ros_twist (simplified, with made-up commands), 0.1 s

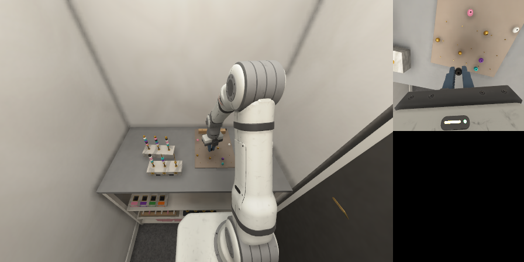R 510 43 983, 1 0 -100, 32 -95 1, 15. Base. Camera 6 148 1617, 72 -2 -69, -3 -100 0

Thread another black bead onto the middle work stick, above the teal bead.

twist: {linear: {x: -0.041, y: 0.211, z: 0.091}, angular: {x: 0.03, y: -0.02, z: -0.26}}
gripper: {position: 0.014}
cmd_vel: {linear: {x: 0.000, y: 0.000}, angular: {z: 0.00}}
